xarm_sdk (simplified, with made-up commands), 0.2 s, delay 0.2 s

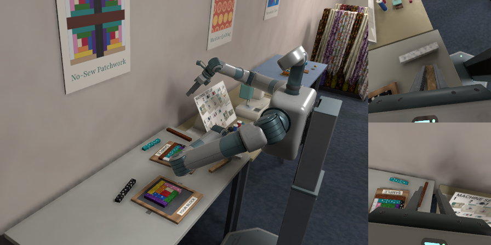R 695 -239 313, 57 0 -82, -1 -100 0, 45. L 346 -99 29, -13 -50 -86, -97 24 1, 26. Base. Camera -167 1520 1106, 40 -79 -46, -87 -48 7
right.set_servo_cartesian([695.0, -238.9, 312.6, -180.0, -34.7, -0.4])
right.set_gripper_position(298)
left.set_servo_cartesian([345.9, -99.2, 29.4, 179.6, -31.2, -103.5])
left.set_gripper_position(173)
base.move(0.0, 0.0, 0.0)

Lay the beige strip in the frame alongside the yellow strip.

right.set_servo_cartesian([695.1, -239.0, 312.6, -180.0, -34.7, -0.3])
left.set_servo_cartesian([368.6, -61.6, 70.8, 179.7, -31.2, -102.5])
left.set_gripper_position(140)
base.move(0.1, 0.0, 0.0)
